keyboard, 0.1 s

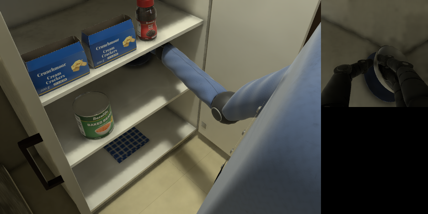R -210 841 1288, -54 59 60, 54 -31 79, 4, tips 0 -14 174, 15 14 178, -15 12 178. Camera 1383, -2 70 71, 100 3 0

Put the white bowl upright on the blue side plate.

> a2 f7 w4 x4
